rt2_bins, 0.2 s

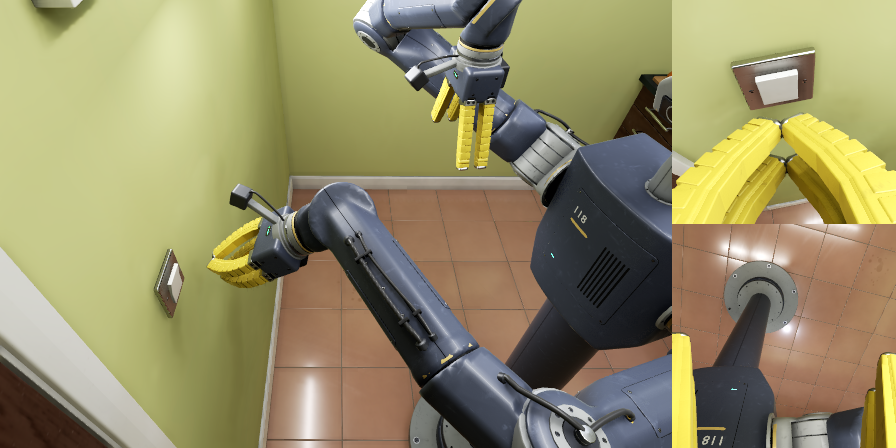R 312 -191 1403, 0 0 -100, -19 -98 0, 110. L 742 -137 1297, 74 -34 -57, -42 -91 0, 0. Camera 700 323 1850, -22 -65 -73, -95 31 0

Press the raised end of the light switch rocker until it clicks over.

0 128 128 128 128 128 128 0 128 128 128 128 128 128 255
